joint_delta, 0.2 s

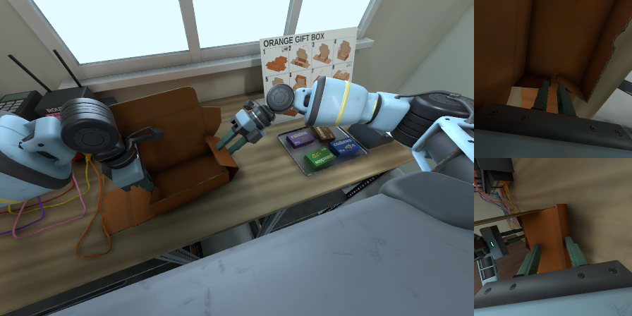R joints 105 48 -88 101 123 -49 26, 499 -89 75, -5 78 -62, 15 -61 -78, 48. L joints 107 38 -80 113 83 -95 -5, 455 143 62, 2 -1 -100, -98 -19 -1, 18. Torso joints 402. Base. Head -18 53. Camera 184 -24 449, 57 -19 -80, -31 -95 0

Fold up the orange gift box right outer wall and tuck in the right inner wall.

R551459461522426504606499 L489501491493495505492502 E500500
